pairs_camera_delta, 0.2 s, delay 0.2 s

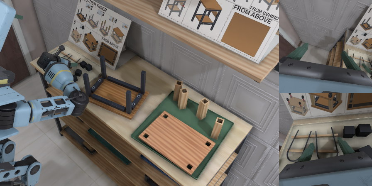R -408 -180 1687, 36 -7 93, 88 37 -31, 77. L -726 -457 1673, 43 -3 90, 82 43 -38, 110. Base. Camera 1158, 1 -67 -74

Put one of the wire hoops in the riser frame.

R: position x=+0 y=-1 z=-2 grip=-20 | L: position x=+0 y=+0 z=+0 | base forward=+0 left=+0 turn_left=+0.0
